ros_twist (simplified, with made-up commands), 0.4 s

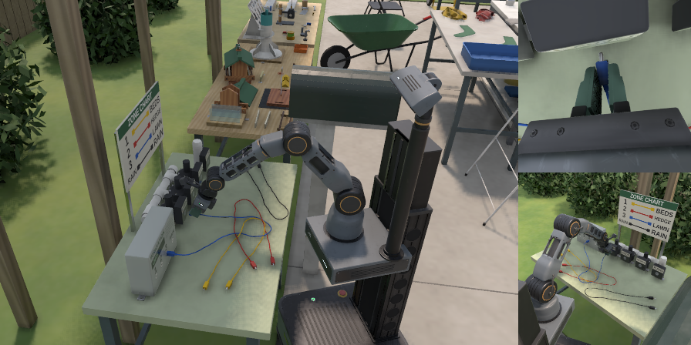R 613 -174 892, 42 -18 -89, -40 -92 0, 13. Base. Camera 755 1289 2061, -22 -80 -56, -97 25 2

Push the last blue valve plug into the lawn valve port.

twist: {linear: {x: 0.025, y: -0.012, z: 0.000}, angular: {x: 0.00, y: -0.01, z: 0.00}}
gripper: {position: 0.000}
cmd_vel: {linear: {x: 0.000, y: 0.000}, angular: {z: 0.000}}
